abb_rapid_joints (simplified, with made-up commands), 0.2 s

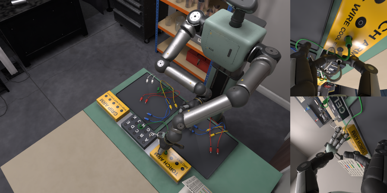R joints 59 5 -97 105 -63 -114 8, 524 77 136, 98 3 -18, -17 49 -85, 23, tips 0 -21 129, 23 100 131, 0 19 130, -23 102 129. L joints 97 10 -128 51 -48 36 -13, 710 99 80, 4 -27 -96, 92 39 -7, 7, tips 0 15 129, 23 -78 145, 0 -10 131, -23 -77 145. Torso joints 805. Base. Camera 1116 421 1271, -39 -44 -81, -73 68 -1
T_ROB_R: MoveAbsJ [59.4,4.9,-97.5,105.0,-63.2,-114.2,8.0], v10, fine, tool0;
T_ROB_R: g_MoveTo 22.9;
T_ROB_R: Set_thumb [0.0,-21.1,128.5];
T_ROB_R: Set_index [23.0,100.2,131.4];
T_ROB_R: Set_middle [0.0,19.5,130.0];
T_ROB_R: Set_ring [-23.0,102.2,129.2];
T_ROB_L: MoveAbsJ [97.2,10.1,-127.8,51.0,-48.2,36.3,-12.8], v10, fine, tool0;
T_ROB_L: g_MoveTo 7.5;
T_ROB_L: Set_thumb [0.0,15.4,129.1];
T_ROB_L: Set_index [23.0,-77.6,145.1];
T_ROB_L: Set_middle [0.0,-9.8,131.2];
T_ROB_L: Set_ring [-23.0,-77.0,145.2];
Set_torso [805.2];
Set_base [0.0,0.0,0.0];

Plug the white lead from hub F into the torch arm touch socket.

T_ROB_R: MoveAbsJ [59.3,5.0,-97.1,105.3,-63.3,-114.3,7.6], v20, fine, tool0;
T_ROB_R: g_MoveTo 23.2;
T_ROB_R: Set_thumb [0.0,-21.7,128.6];
T_ROB_R: Set_index [23.0,102.5,129.2];
T_ROB_R: Set_middle [0.0,20.2,129.9];
T_ROB_R: Set_ring [-23.0,101.6,129.8];
T_ROB_L: MoveAbsJ [96.4,9.9,-126.7,50.1,-49.3,35.6,-13.9], v50, fine, tool0;
T_ROB_L: g_MoveTo 0.0;
T_ROB_L: Set_thumb [0.0,-3.9,115.8];
T_ROB_L: Set_index [23.0,-77.3,145.3];
T_ROB_L: Set_middle [0.0,19.1,107.7];
T_ROB_L: Set_ring [-23.0,-77.7,145.1];
Set_torso [803.0];
Set_base [-0.1,0.1,0.0];
